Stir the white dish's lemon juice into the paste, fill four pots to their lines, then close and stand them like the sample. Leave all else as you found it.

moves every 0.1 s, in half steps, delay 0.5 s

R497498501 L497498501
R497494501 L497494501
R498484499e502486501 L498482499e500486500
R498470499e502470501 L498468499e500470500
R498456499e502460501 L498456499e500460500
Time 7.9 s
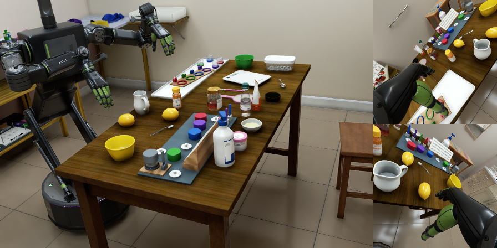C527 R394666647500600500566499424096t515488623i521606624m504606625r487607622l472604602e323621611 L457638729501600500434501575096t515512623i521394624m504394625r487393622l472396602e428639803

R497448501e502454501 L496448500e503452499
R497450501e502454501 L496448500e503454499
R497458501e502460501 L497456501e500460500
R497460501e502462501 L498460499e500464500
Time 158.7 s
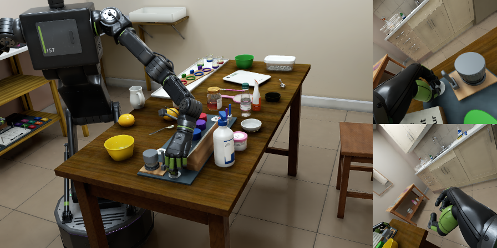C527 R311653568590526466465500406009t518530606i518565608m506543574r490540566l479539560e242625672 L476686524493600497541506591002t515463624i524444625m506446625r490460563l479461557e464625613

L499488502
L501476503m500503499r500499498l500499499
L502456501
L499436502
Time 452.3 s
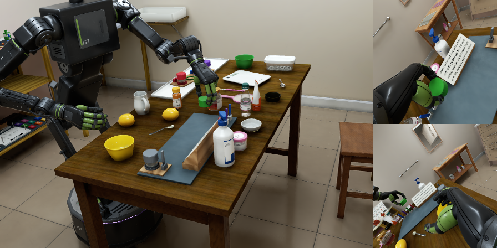C527 R407653582589525539541499409066t515506625i521587625m504587625r488587622l472588609e284625607 L508652597500600501442499582045t515484624i523423625m507424625r490457556l478458551e468627684

L522478621501494503500
L523478624502494501500
L523480624502492501500
L520484625500490500500
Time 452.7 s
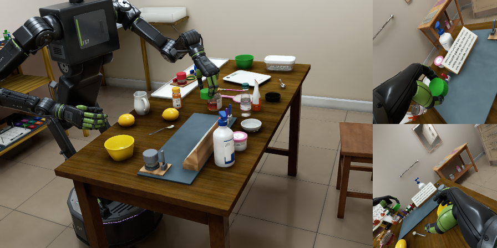C527 R407653582588525539541499409066t515506625i521587625m504587625r488587622l472588609e284625608 L511649614501600500440500580045t515484624i523423625m507424625r490457556l478458551e473631697

L516488625499488502500
L513494625501484503500
L511498624502478501500
L510502626500476500500
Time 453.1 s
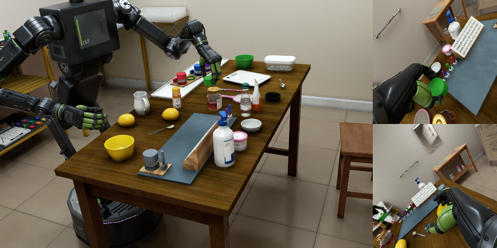C527 R407653582588525539541499409066t515506625i521587625m504587625r488587622l472588609e284625607 L515645640500600501437500577045t515484624i523423625m507424625r490457556l478458551e476633717

L508504625500476500500
L508506625502476501500e450492587
L508506622502474501500e445498572
L508506622502470501500e439504562
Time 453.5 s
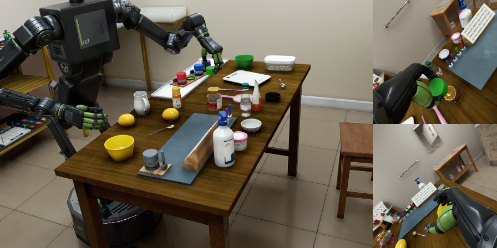C527 R407653583588525539541499409066t515506625i521587625m504587625r488587622l472588609e284625607 L519643666500600500429500570045t515484624i523423625m507424625r490457556l478458551e474633739

L505506623502464501500e438512547
L502506624502458501500
L500506625500452500500
L497506625500446500500
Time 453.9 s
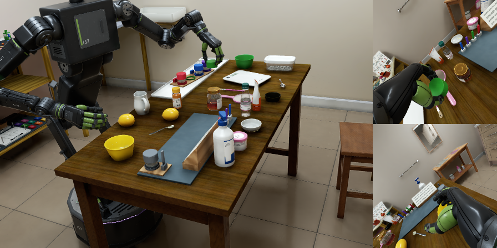C527 R407653583588525539541499409066t515506625i521587625m504587625r488587622l472588609e284625607 L521644693500600500417500556045t515484624i523423625m507424625r490457556l478458551e464631760

L495506624502442501500
L495506624502442501500t504465489i498518496
L495508624502442501500
L496510623502440501500
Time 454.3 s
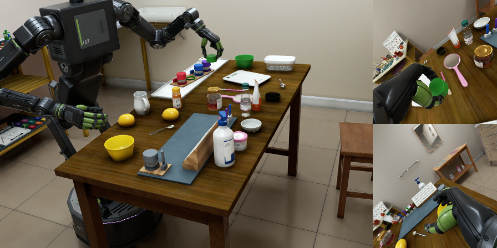C527 R407653583588525539541499409066t515506625i521587625m504587625r488587622l472588609e284625607 L521646720500600500405500531045t515484624i523424625m507424625r490457556l478458551e451633771

L494512614502438501500
L491516608502434501500
L489520602502430501500
L488524597502426501500
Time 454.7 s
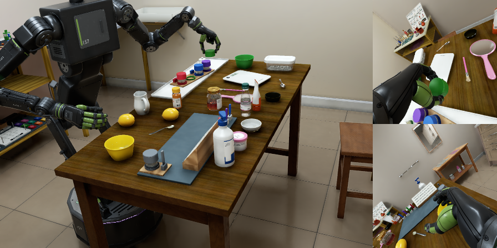C527 R407653583588525539541499409066t515506625i521587625m504587625r488587622l472588609e284625607 L521646743500600499400500496045t516484624i523423625m507424625r490457556l478458551e439637774

L488526592502424501500
L486526591502422501500e518500492
L486526591502422501500e528500488
L487526590502422501500e538500483
